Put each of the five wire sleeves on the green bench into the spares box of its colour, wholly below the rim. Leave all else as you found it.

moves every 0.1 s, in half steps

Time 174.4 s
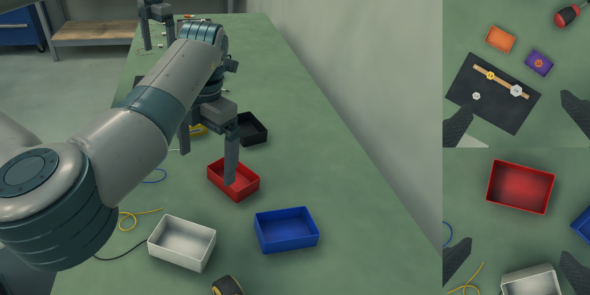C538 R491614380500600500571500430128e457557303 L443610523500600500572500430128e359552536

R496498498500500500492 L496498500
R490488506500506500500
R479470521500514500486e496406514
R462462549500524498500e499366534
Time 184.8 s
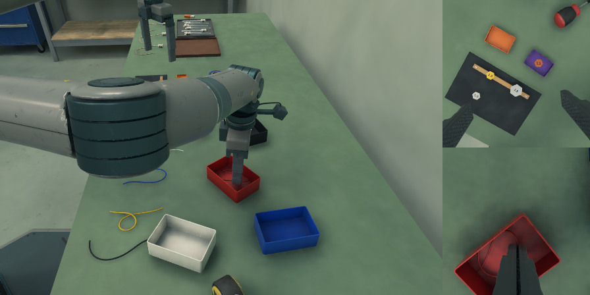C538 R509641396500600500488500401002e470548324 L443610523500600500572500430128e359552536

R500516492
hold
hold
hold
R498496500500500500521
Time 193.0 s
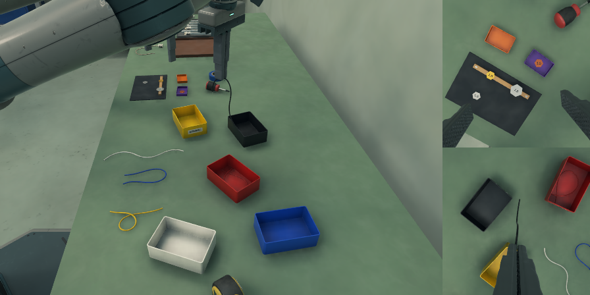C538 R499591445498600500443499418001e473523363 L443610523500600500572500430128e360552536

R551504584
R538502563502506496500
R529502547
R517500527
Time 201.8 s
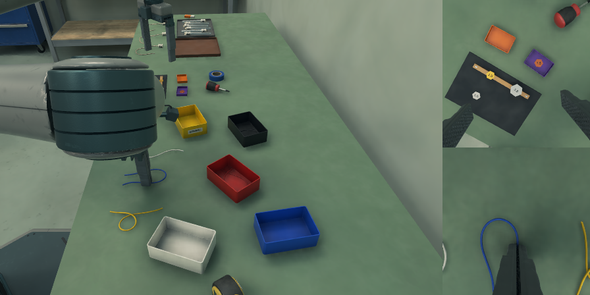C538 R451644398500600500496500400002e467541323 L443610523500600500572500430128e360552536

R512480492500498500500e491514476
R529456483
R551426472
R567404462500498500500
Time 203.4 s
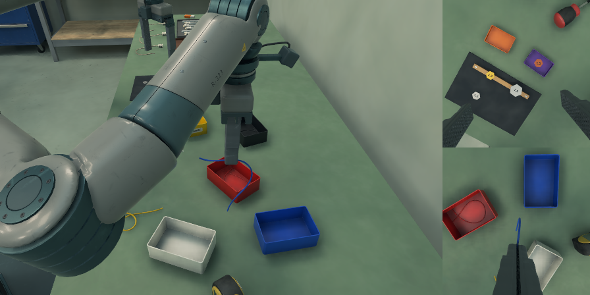C538 R506598366498600501504501400002e457562303 L443610523500600500572500430128e360552536

R618466426
R612476431498496496500
R592486445
R567490458
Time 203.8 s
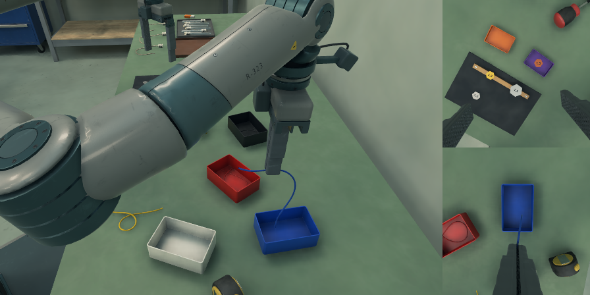C538 R522595357498600501505501400002e458551305 L443610523500600500572500430128e359552536

R539494475
hold
hold
hold
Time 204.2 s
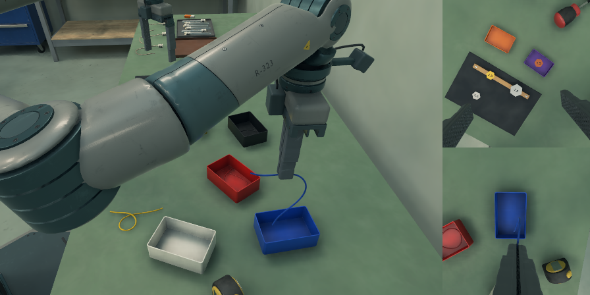C538 R527594354500600500506500400002e459548307 L443610523500600500572500430128e359552536

hold
hold
R496500498
R490518496
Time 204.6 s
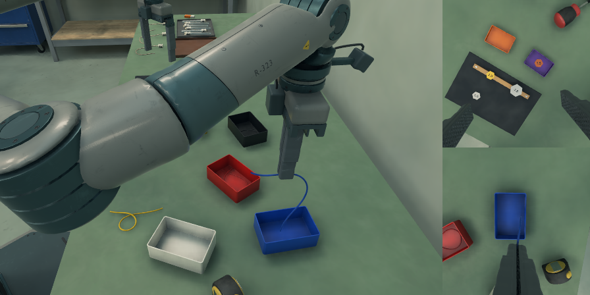C538 R527594354500600500506500400002e458548307 L443610523500600500572500430128e359552536

R484542492
R480566493500498500500
R478580499500496500500
R480584509
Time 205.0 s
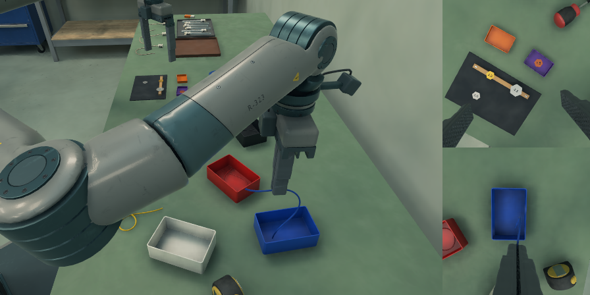C538 R525605353500600500507500400002e458557304 L443610523500600500572500430128e359552536

R481586521500496500500
R487582534500494500500
R493578544500494500500
R511572538500492500500
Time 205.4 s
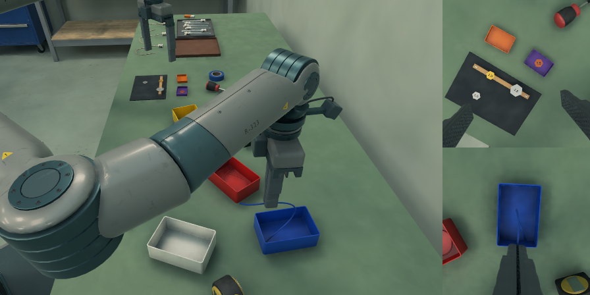C538 R523617357500600500509500400001e458562304 L443610523500600500572500430128e359552536

R531570527500492498500e521426537
R550564508502490498500e527432547
R560562494502490498500e530450553
R560562486502490498500e532464555
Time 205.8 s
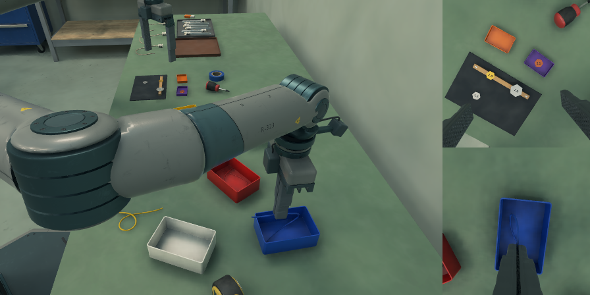C538 R531630360499600500515500401001e461551310 L443610523500600500572500430128e360552536

R550566486500490498500e532482553
R534564491
R520554497500494498500
R508534498
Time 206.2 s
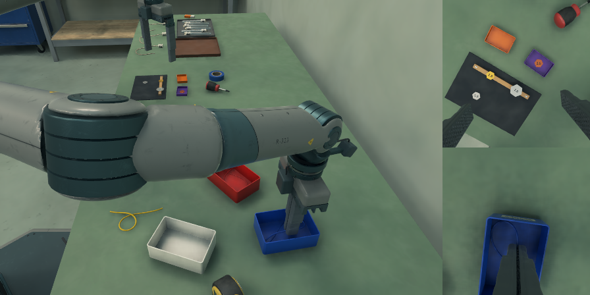C538 R537641359500600499519499402001e466549317 L443610523500600500572500430128e359552536

hold
R498504500
hold
hold
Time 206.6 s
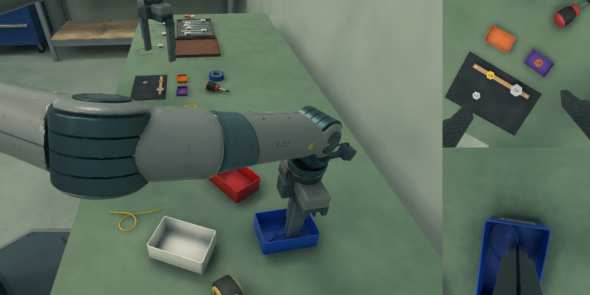C538 R537642359500600500519500402001e466550318 L443610523500600500572500430128e359552536

hold
hold
R496496498500500500521
hold
hold
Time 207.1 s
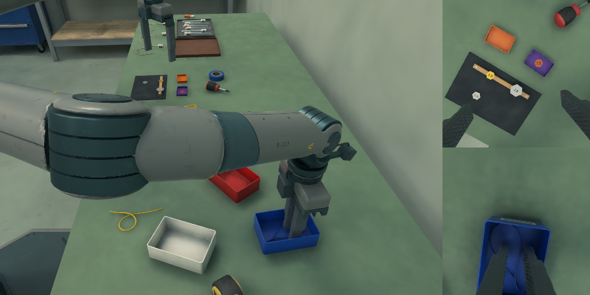C538 R537642358500600500519500402022e466550318 L443610523500600500572500430128e359552536

R496496500
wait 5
R496494500
hold
hold
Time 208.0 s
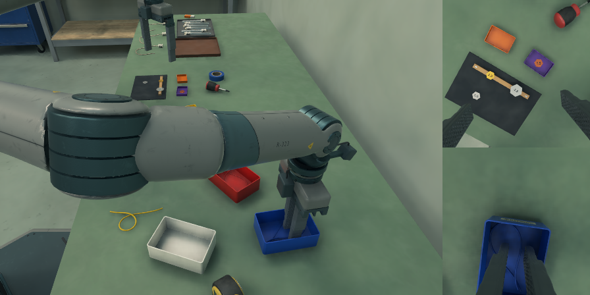C538 R537642359500600500519500402022e466550317 L443610523500600500572500430128e359552536

hold
R496472500
R492442502502500500500
R484408510502496500500
R469392521502492500500
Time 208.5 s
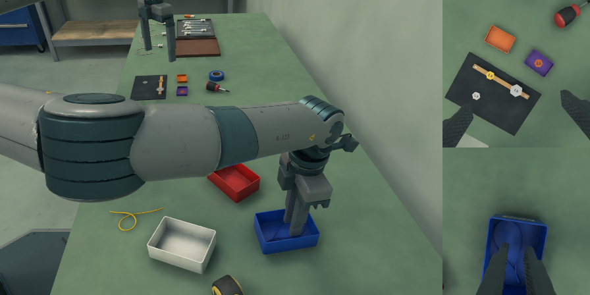C538 R537635359500600500520500402022e465549316 L443610523500600500572500430128e359552536

R443408544500486500500
R416438567500484500500
R397470585500484500500
R389488591500484500500
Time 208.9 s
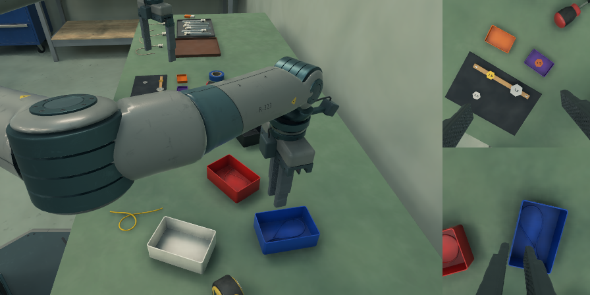C538 R528624366501600501526500404022e462548311 L443610523500600500572500430128e359552536

R385494595500484500500
R383498594500484502500
R383498596500484502500e511464528
R383498596500484502500e515458536
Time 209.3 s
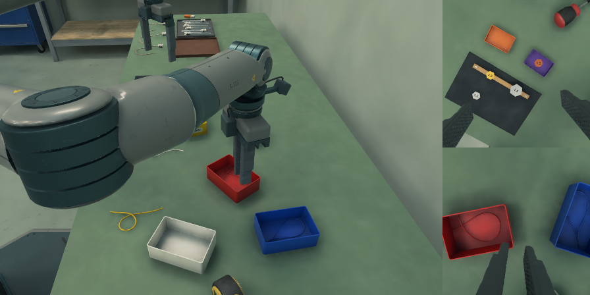C538 R509623384501600500536499407022e462545312 L443610523500600500572500430128e360552536

R385498597502484502500
R385498597502484502500
R385500597502484502500
R383500598502484502500
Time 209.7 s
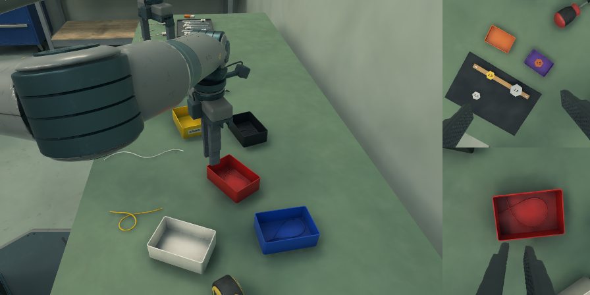C538 R491623399502600500544499410022e464536320 L443610523500600500572500430128e360552536

R383500598502484502500
R383500598502484502500
R383500598502484502500e521442611
R385506597502482504500
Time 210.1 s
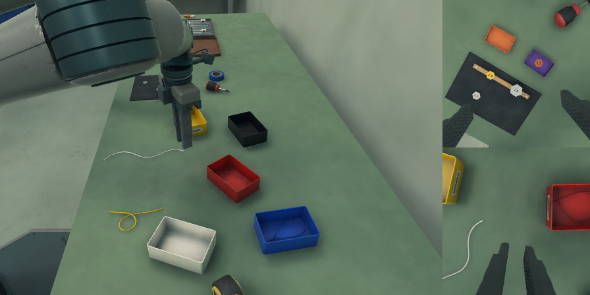C538 R473623415502600500552499414022e467524336 L443610523500600500572500430128e360552536

R395524587502482504500
R412542573502482504500
R436554550502486502500
R461554531502490502500
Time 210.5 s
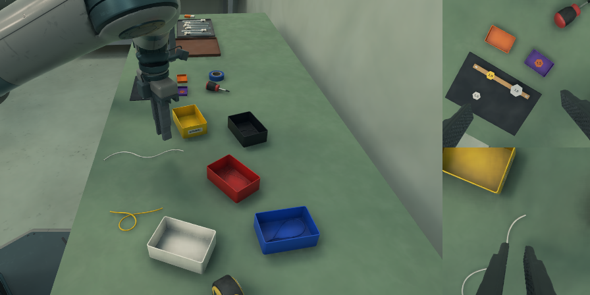C538 R459628427501600500560499420022e470519354 L443610523500600500572500430128e360552536

R480538513
hold
R496506502
hold
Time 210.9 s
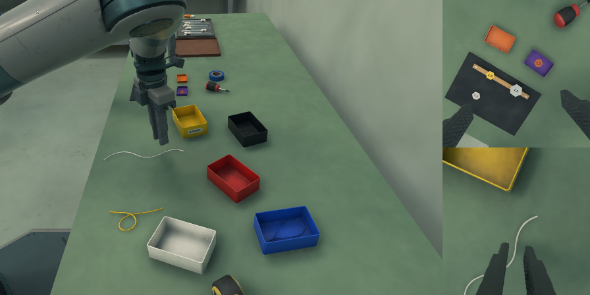C538 R457633429500600500561500421022e471520358 L443610523500600500572500430128e360552536

hold
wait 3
R498500500
hold
hold
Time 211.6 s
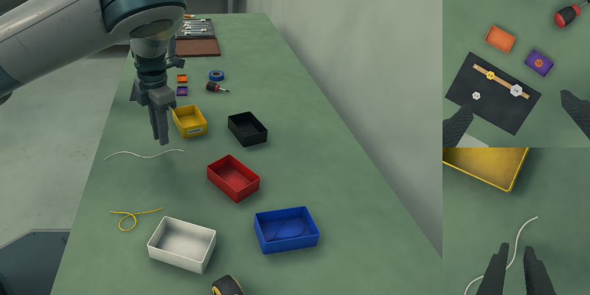C538 R457633429500600501561500421022e471520358 L443610523500600500572500430128e360552536

hold
hold
R496518498
R496536498498498500500
R496552498
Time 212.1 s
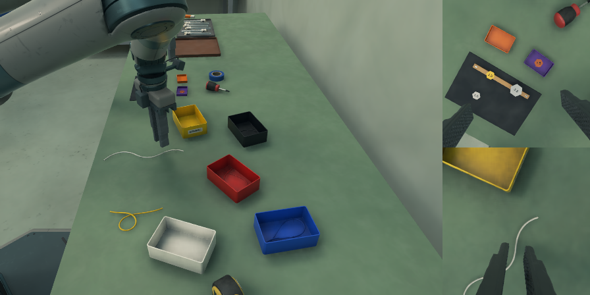C538 R457636429500600500562500421022e472521359 L443610523500600500572500430128e360552536

R498552500e517532527
R498542500
R498530500
R498518500
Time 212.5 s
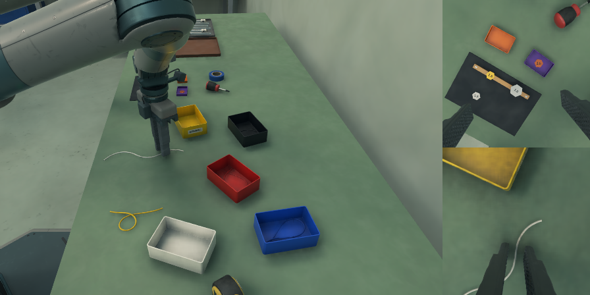C538 R457643429500600499562500422022e474525363 L443610523500600500572500430128e360552536

hold
hold
R498500500500500500478
hold
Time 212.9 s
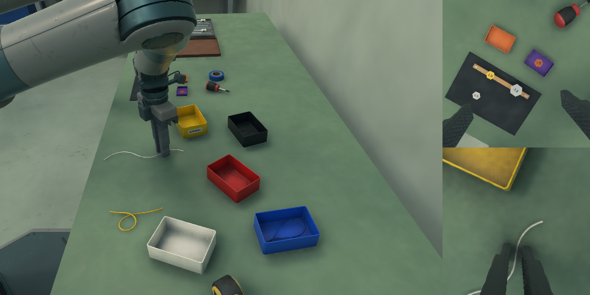C538 R457644429500600500562500422002e475526363 L443610523500600500572500430128e360552536

R498500498
hold
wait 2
Re500494510
Re493480520
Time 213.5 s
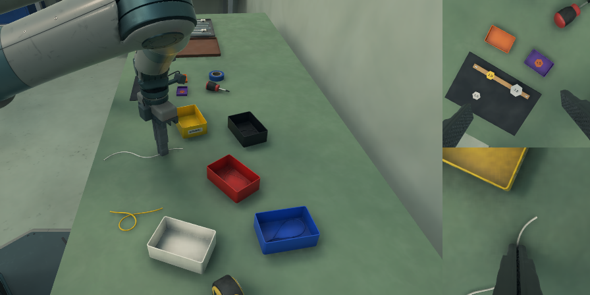C538 R457644429500600500562500422001e475526363 L443610523500600500572500430128e360552536

Re489468530
R498496496e485464528
R506480484500506498500e488476490
R517460467500514498500
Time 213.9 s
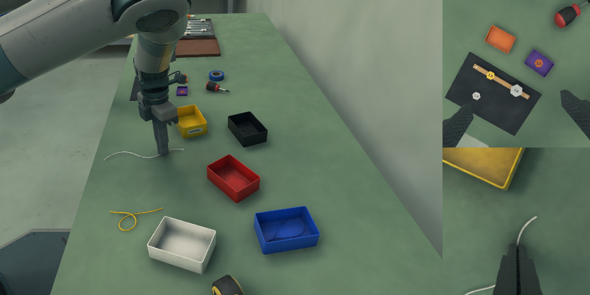C538 R458643428500600500561500421001e472521366 L443610523500600500572500430128e360552536

R530432447502524498500
R538414427500532500500
R545404415500536500500e456476367
R547402409500538500500
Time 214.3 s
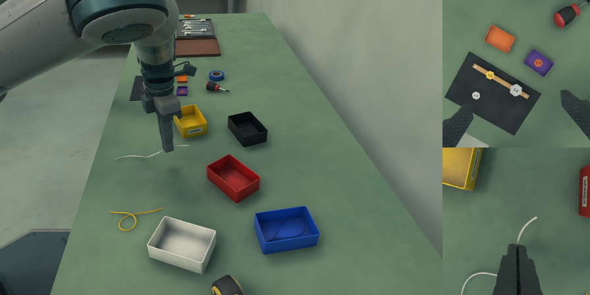C538 R464630416500600501547501412001e468518346 L443609523500600500572500430128e360552536

R545404405498540500500
R545408401498542500500
R543414397498542500500
R541418395498544500500
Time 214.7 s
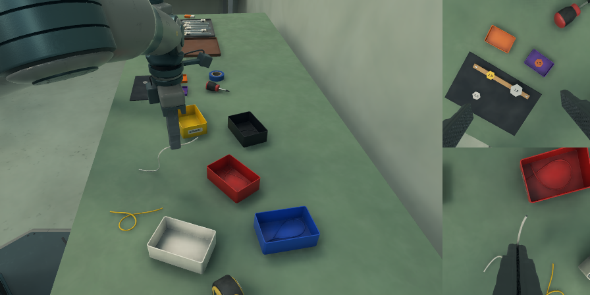C538 R472616400500600502525501403001e458519323 L443610523500600500572500430128e360552536

R539424395498544500500
R539428395496544500500e438502418
R539432389496544500500e430486428
R542434383496544500500e424472438
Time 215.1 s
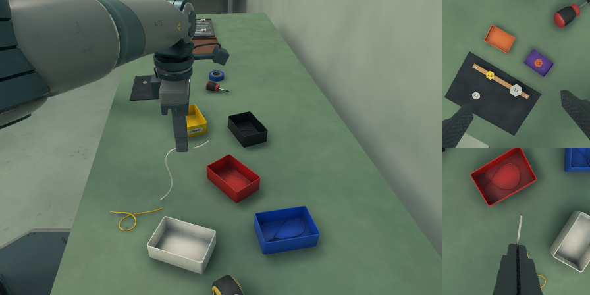C538 R479605384500600502501502400001e448523306 L443610523500600500572500430128e360552536

R542438375496546500500
R542444371498548500500
R544454365498548500500
R544462365498548498500
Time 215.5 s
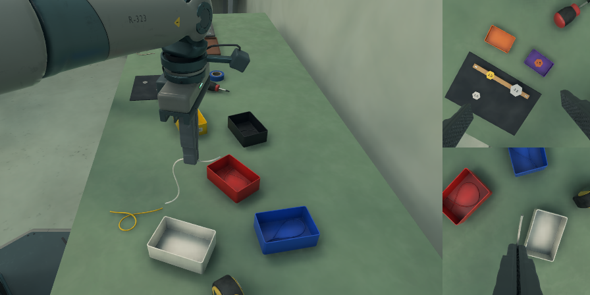C538 R486597364500600502476502403001e435519297 L443610523500600500572500430128e360552536

R542472365496546498500
R540480371496544500500
R533488389496536500500
R527492413498528500500
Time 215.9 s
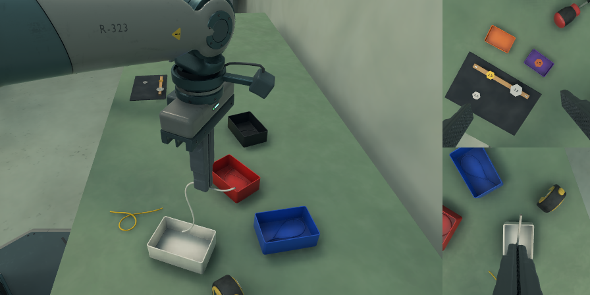C538 R492594344500600501454501411001e426516292 L443610523500600500572500430128e360552536

R516496444
R507496470498510498500
hold
hold
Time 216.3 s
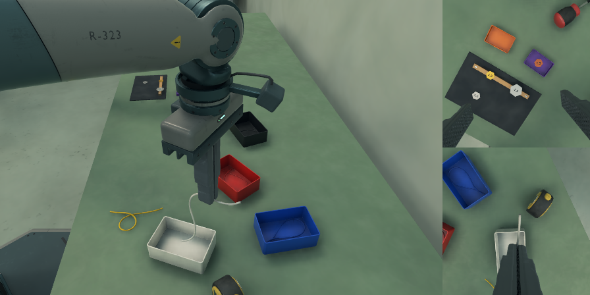C538 R494594339500600501449501414001e424516291 L443610523500600500572500430128e360552536

hold
hold
R492518498498500500500
R486540496
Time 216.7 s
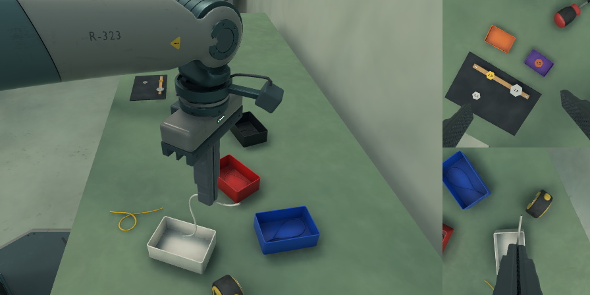C538 R494594339500600500449500414001e424516291 L443610523500600500572500430128e360552536

R478562495
R474574497
R468578505500498500500
R464578513500494500500
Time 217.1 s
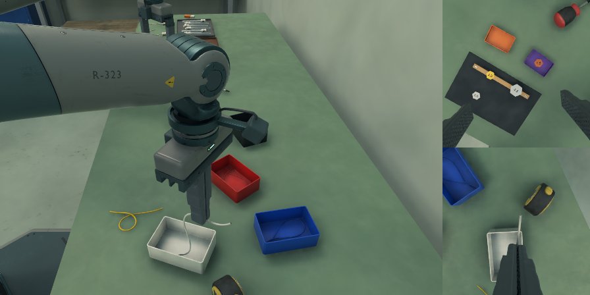C538 R490607339500600500450500414001e423518289 L443610523500600500572500430128e360552536

R461574523
R461574527500494500500
R463574531
R465574533
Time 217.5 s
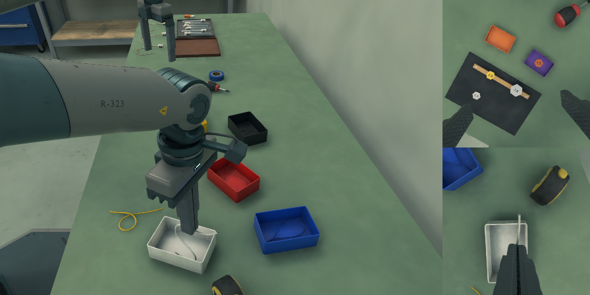C538 R484620343500600499452499412001e426520289 L443610523500600500572500430128e360552536

R467576533500498500500
R469576529500496500500
R471580523500494500500
R477578517500492500500
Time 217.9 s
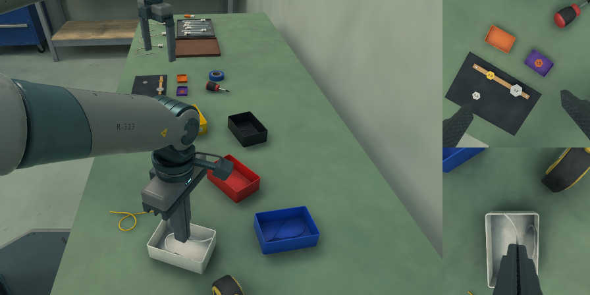C538 R480633348500600499454499411001e431524290 L443610523500600500572500430128e360552536

R484568510500490500500
R488554504500490500500
R492534502
hold
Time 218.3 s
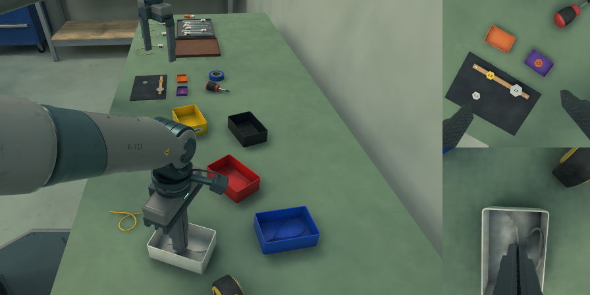C538 R478642349500600499458499409001e435528291 L443610523500600500572500430128e360552536

hold
hold
hold
R500472500502498498500
R502442498502496498500
